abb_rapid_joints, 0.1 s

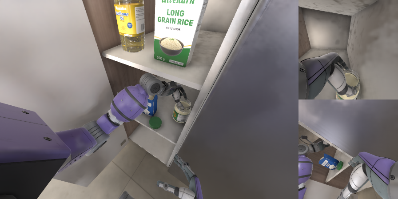R joints 16 34 -36 129 4 -13 99, 350 30 62, 11 98 -16, 96 -14 -24, 96, tips 15 -12 123, 21 106 124, 4 106 125, -13 107 122. L joints 66 24 -16 107 39 -68 48, 634 100 126, 10 -64 -76, -99 -16 0, 39, tips 15 -9 125, 15 -82 125, 6 -44 67, -10 -40 59. Torso joints 137. Camera 238 45 508, 59 39 -71, 55 -83 0
T_ROB_R: MoveAbsJ [16.1,34.5,-36.0,129.4,4.4,-13.1,99.2], vmax, fine, tool0;
T_ROB_R: g_MoveTo 96.0;
T_ROB_R: Set_thumb [15.0,-12.0,123.1];
T_ROB_R: Set_index [21.1,105.6,124.2];
T_ROB_R: Set_middle [4.0,106.3,125.3];
T_ROB_R: Set_ring [-12.5,106.7,121.6];
T_ROB_L: MoveAbsJ [65.8,23.9,-15.6,107.2,38.8,-68.4,47.7], vmax, fine, tool0;
T_ROB_L: g_MoveTo 38.5;
T_ROB_L: Set_thumb [14.6,-9.4,124.6];
T_ROB_L: Set_index [15.4,-81.7,125.4];
T_ROB_L: Set_middle [6.0,-44.1,66.9];
T_ROB_L: Set_ring [-9.9,-40.3,59.1];
Set_torso [137.4];

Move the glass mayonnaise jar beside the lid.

T_ROB_R: MoveAbsJ [16.0,34.5,-36.0,129.4,4.4,-13.0,99.1], vmax, fine, tool0;
T_ROB_L: MoveAbsJ [66.6,23.7,-15.4,108.7,37.8,-70.3,49.7], vmax, fine, tool0;
T_ROB_L: g_MoveTo 24.1;
T_ROB_L: Set_thumb [17.0,-41.8,118.6];
T_ROB_L: Set_index [18.6,-48.7,117.4];
T_ROB_L: Set_middle [6.0,-44.1,63.9];
T_ROB_L: Set_ring [-9.9,-41.0,57.9];
